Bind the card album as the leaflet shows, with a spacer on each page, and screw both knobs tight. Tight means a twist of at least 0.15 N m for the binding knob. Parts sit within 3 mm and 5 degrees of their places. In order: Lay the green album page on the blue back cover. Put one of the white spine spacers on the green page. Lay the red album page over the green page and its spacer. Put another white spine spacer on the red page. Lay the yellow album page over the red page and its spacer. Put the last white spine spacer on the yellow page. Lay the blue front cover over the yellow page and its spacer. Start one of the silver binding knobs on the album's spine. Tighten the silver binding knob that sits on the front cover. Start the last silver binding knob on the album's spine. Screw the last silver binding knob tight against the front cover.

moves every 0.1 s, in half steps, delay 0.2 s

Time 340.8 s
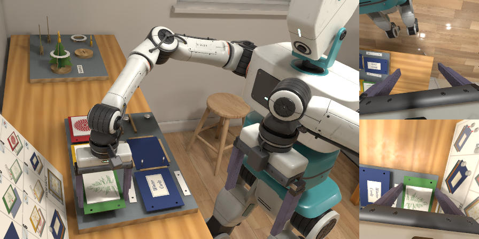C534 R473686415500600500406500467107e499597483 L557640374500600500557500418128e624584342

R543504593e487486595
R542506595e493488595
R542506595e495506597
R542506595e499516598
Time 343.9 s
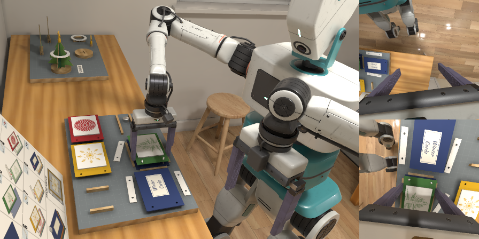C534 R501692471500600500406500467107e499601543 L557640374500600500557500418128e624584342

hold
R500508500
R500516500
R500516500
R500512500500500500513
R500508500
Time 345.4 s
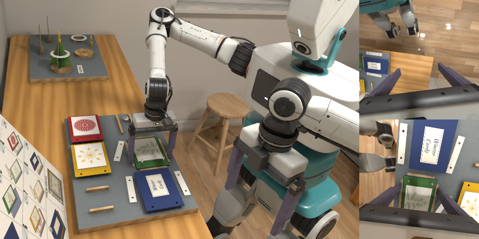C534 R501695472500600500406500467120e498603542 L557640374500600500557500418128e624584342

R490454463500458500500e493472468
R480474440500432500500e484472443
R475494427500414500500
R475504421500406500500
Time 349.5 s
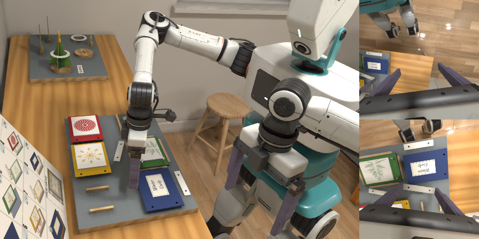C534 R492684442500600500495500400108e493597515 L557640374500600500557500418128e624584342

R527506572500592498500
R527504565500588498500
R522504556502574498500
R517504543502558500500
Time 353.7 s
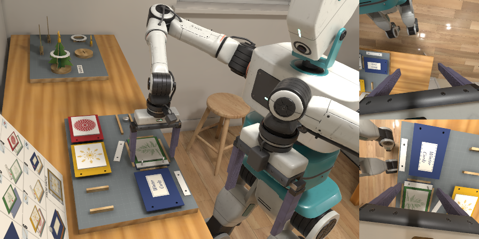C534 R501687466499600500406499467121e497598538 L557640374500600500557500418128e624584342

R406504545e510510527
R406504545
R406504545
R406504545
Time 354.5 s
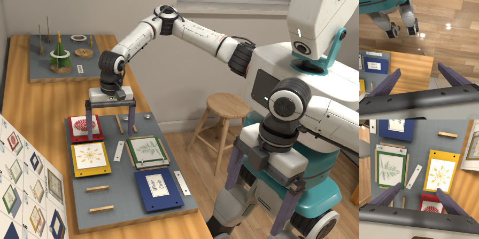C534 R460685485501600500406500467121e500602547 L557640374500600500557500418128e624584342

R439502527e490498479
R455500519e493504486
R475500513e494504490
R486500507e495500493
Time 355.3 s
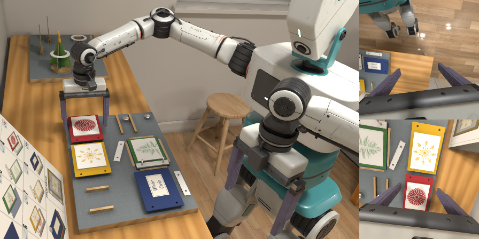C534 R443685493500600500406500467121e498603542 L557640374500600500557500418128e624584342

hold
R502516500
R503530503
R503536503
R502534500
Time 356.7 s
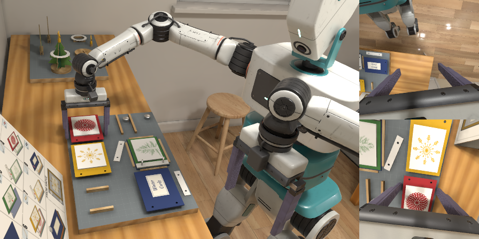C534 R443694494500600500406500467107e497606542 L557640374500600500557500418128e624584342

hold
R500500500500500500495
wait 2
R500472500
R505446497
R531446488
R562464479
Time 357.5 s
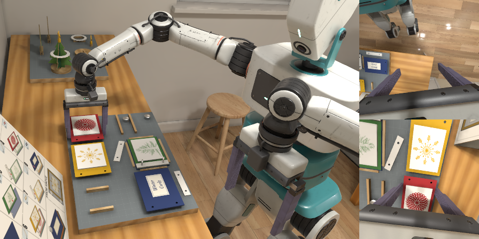C534 R443690494500600500406500467107e498604543 L557640374500600500557500418128e624584342

R584484473e516486528
R597498468500500498500
R602504467
R602506467
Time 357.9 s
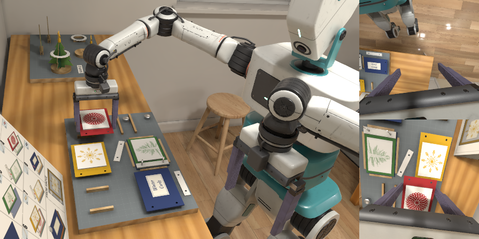C534 R455684490499600500406499467107e501602548 L557640374500600500557500418128e624584342

R602506465
R600506465
R593506467
R584506472e494490489
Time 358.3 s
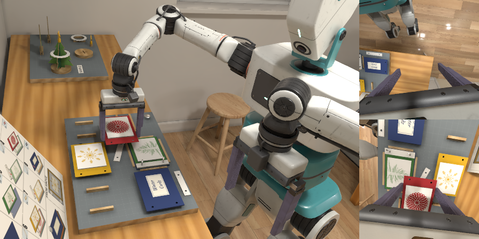C534 R480685481499600500406499467107e503602551 L557640374500600500557500418128e624584342

R570504479
R553502483
R531502488
R516502493
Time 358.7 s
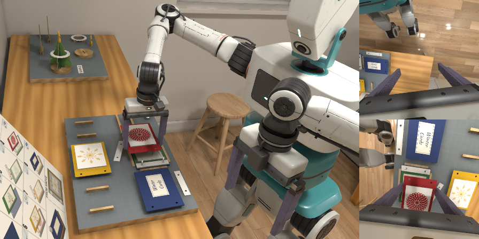C534 R495686476499600500406499467107e502601549 L557640374500600500557500418128e624584342

hold
hold
hold
hold
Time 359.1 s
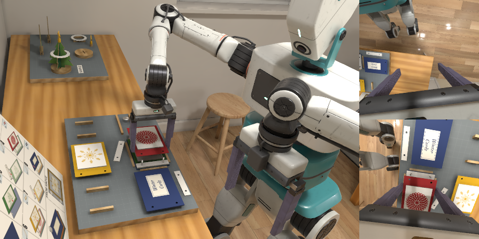C534 R500686475500600500406500467107e501600547 L557640374500600500557500418128e624584342

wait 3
R504504491
R508510481
R506512483
R502510490
R500510498
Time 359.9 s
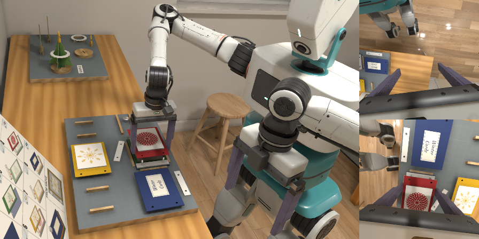C534 R501688472500600501406500467107e499600544 L557640374500600500557500418128e624584342

R500512500
R500516500
R500518500
R500512500
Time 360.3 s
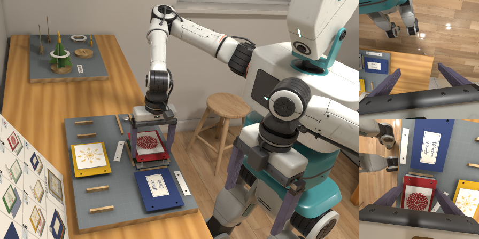C534 R501690472500600500406500467107e499601543 L557640374500600500557500418128e624584342

hold
hold
R500510500
R500518500500500500513
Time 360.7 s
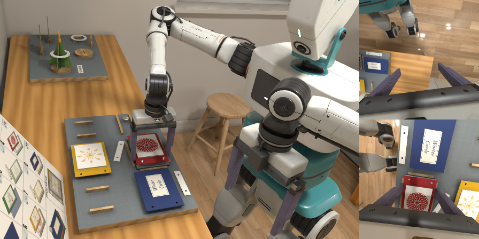C534 R501693472500600500406500467107e499602543 L557640374500600500557500418128e624584342

R500514500
hold
hold
hold
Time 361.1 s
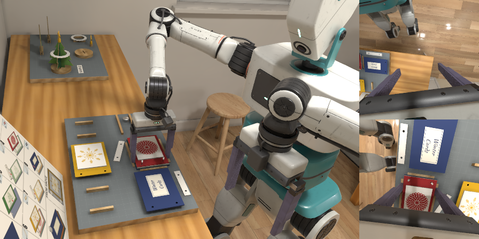C534 R501695472500600500406500467107e498603542 L557640374500600500557500418128e624584342

hold
hold
hold
R500472500
R502446498500496500500e508476508
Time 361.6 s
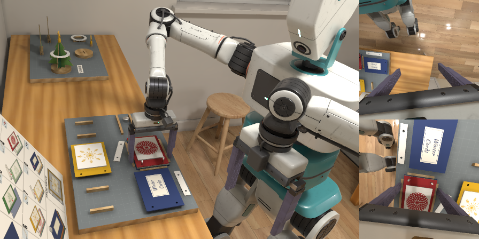C534 R501695472500600500406500467120e498602542 L557640374500600500557500418128e624584342

R515444487500474500500
R531458472500448500500
R544480459500426500500
R554496451500410500500e482482434
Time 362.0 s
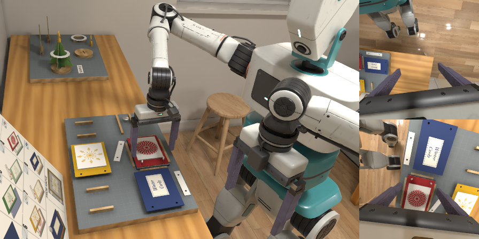C534 R503685470500600500411500454120e499599543 L557640374500600500557500418128e624584342

R559504447500404498500e482484426
R557504447500404500500e484488423
R556504449500406500500e488492426
R554504451500410498500e492494426
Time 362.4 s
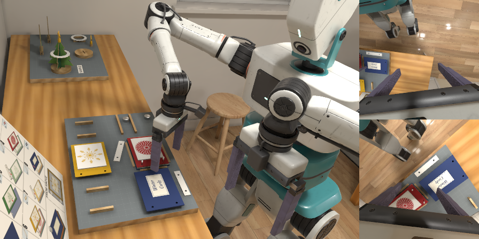C534 R516684458500600500467500406120e495594526 L557640374500600500557500418128e624584342

R544504460500426498500
R534502469498444500500
R521502480498462500500
R513500488498478500500
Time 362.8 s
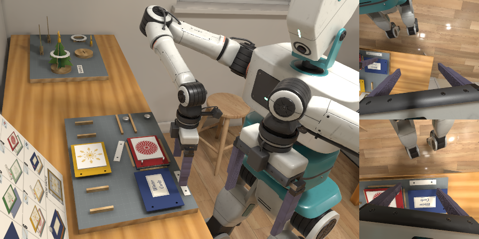C534 R525685449500600501519501402120e494594514 L557640374500600500557500418128e624584342

hold
hold
hold
hold
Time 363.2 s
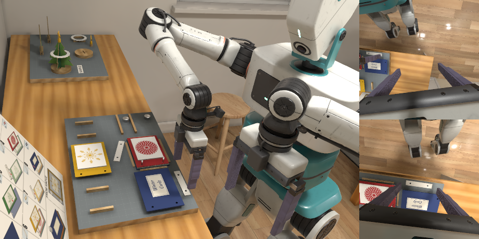C534 R528685447500600500533500406120e494594510 L557640374500600500557500418128e624584342

hold
R500520500
R500538500
R500544500
R500540500
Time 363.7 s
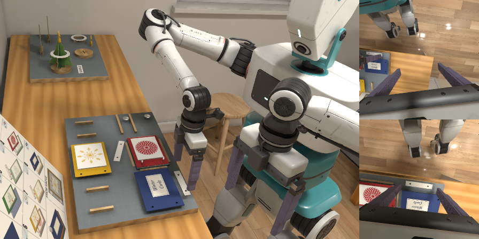C534 R528688447500600500532500405120e493595510 L557640374500600500557500418128e624584342

R500530500
R500520500
R500510500
hold
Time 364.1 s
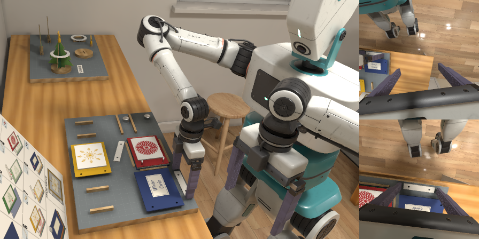C534 R528696447500600500532500405120e492600508 L557640374500600500557500418128e624584342

R500500500
R500500500500500500482
hold
hold
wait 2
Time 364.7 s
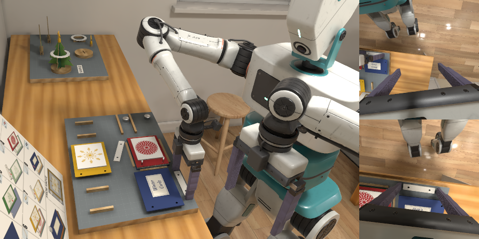C534 R528696447500600500532500405119e492600507 L557640374500600500557500418128e624584342

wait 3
R500472500e506478501
R498444502500504500500
R487438512502522500500
R475452521502546498500
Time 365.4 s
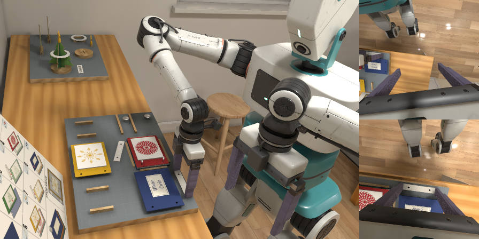C534 R528694447500600500532500405108e493599508 L557640374500600500557500418128e624584342

R460476532500570498500
R448496542500588500500
R443504547500598502500e510500568
R443504545502598502500
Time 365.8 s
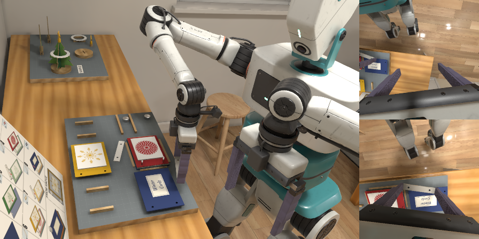C534 R521684453501600500492500400108e494595521 L557640374500600500557500418128e624584342

R445504543502596500500
R450506542500590500500
R457504536500576500500
R467502528502560500500
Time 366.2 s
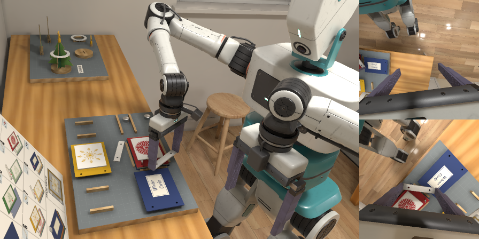C534 R510685461500600500433501426108e496596532 L557640374500600500557500418128e624584342

R478502518502540500500e506496518
R488502510500522502500e504496509
R495500503
hold
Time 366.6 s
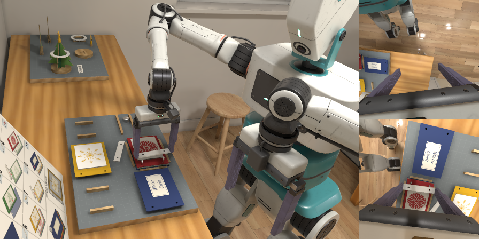C534 R503686468501600500407501464108e498598540 L557640374500600500557500418128e624584342

hold
hold
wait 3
R502504490
R506510481
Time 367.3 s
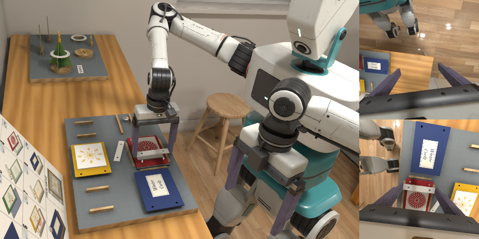C534 R502686468500600500406500467108e498598540 L557640374500600500557500418128e624584342

R506512483
R502510492
R500510498
R500514500
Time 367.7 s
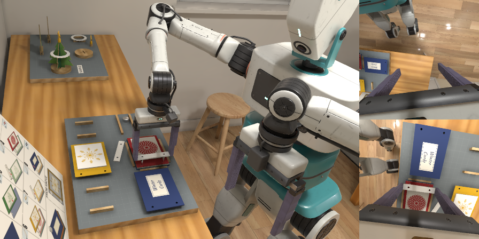C534 R503688465500600500406500467108e497598536 L557640374500600500557500418128e624584342

R500518500
R500518500
hold
R500504500
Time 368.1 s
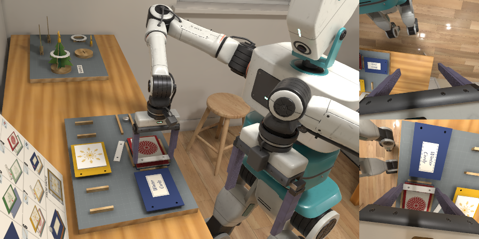C534 R503690465500600500406500467108e496599536 L557640374500600500557500418128e624584342

R500500500
hold
R500500500
R500508500
R500516500500502500513
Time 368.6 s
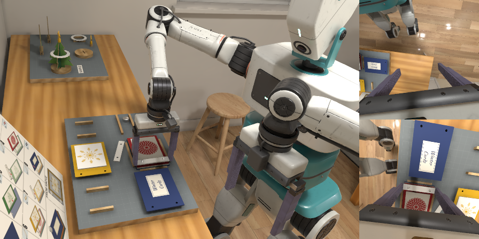C534 R503692465500600500406500467108e496599536 L557640374500600500557500418128e624584342

R500512500
hold
hold
hold
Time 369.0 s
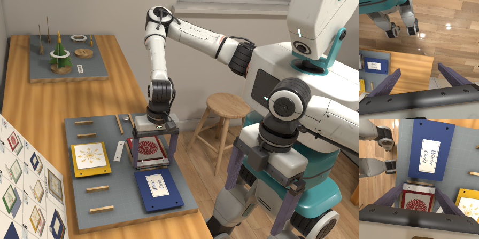C534 R503694465500600500405500468108e496600535 L557640374500600500557500418128e624584342

hold
R500472500
R494448499
R467448491
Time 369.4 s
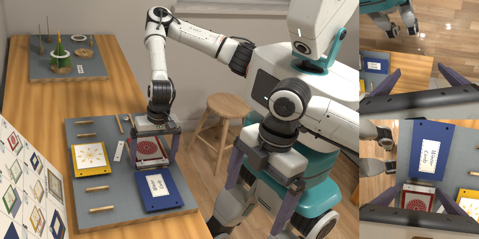C534 R503693465500600500405500468121e496600535 L557640374500600500557500418128e624584342

R436466484e501484488
R413484477e495490476
R403498474e489502465
R399504474500498500500e487506458
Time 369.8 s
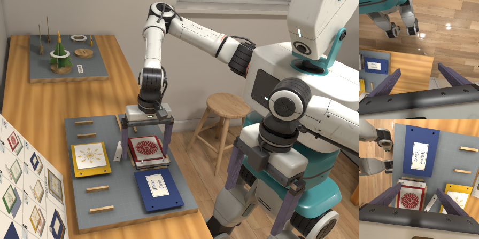C534 R491684462500600500405500468121e496596534 L557640374500600500557500418128e624584342

R397506473
R403506474
R411506476
R426504482
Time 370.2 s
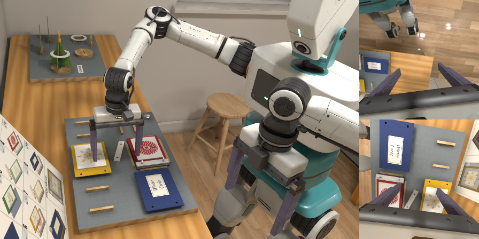C534 R472684457501600500406501467121e494598527 L557640374500600500557500418128e624584342

R444502485
R465502492
R480502496
R492500498
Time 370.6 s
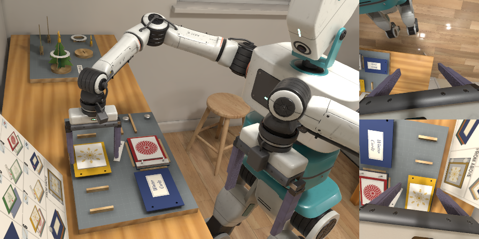C534 R458685453501600500406501467121e492601518 L557640374500600500557500418128e624584342

hold
hold
hold
hold
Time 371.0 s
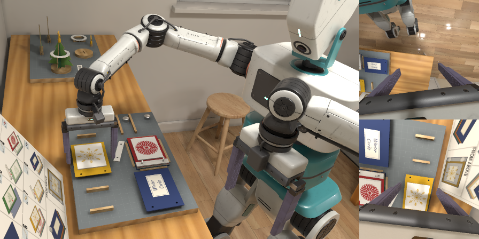C534 R456685453500600500406500467121e492601516 L557640374500600500557500418128e624584342

R502514500
R503530503
R502536502
R502534500
R500526500
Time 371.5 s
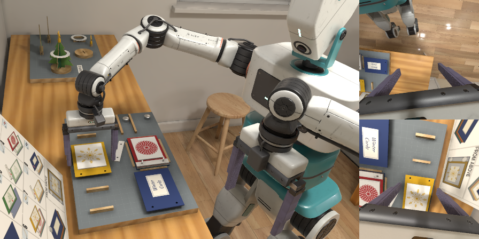C534 R456688453500600500406500467121e492603517 L557640374500600500557500418128e624584342

R500516500
R500508500
hold
hold
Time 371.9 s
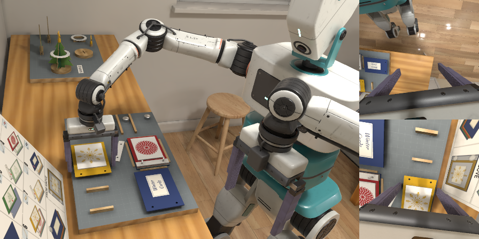C534 R456694453500600500406500467121e492605516 L557640374500600500557500418128e624584342

R500500500500500500482
hold
hold
hold
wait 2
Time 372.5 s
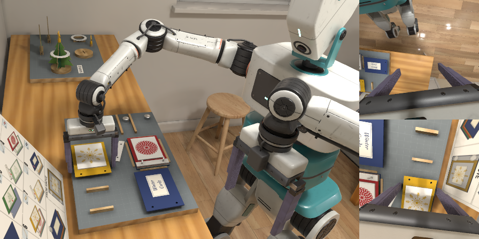C534 R456694453500600500406500467107e492605516 L557640374500600500557500418128e624584342

hold
R500498500500500500495
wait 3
R500474500
R503448503e505470507
R530448515
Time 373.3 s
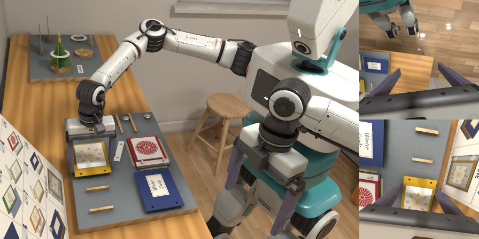C534 R456692453500600500406500467107e492604516 L557640374500600500557500418128e624584342

R559464529
R579484540
R590500545
R594508547
